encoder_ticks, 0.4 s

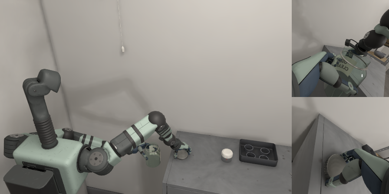R joints 123 41 2 91 22 15 -4, 521 -492 11, 1 -1 -100, 75 -66 1, 74, tips 13 -4 104, 18 84 106, 2 81 105, -11 78 102. L joints 64 -11 74 65 -12 10 -26, 435 -333 67, -28 -92 -26, -96 29 0, 81, tips 13 13 102, 17 -81 105, 3 -81 106, -10 -80 102. Torso joints 799. Camera -638 -660 1142, 81 26 -53, 28 -96 -5
3443,2516,2074,3081,2302,2213,2006,74,13,-4,104,18,84,106,2,81,105,-11,78,102,2775,1927,2885,2785,1913,2164,1751,81,13,13,102,17,-81,105,3,-81,106,-10,-80,102,799

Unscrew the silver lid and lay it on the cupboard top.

3435,2517,2075,3073,2296,2202,2001,81,13,-8,104,18,88,105,4,93,106,-11,84,102,2776,1925,2886,2781,1915,2162,1753,67,11,-14,105,17,-53,104,3,-66,105,-10,-73,103,799
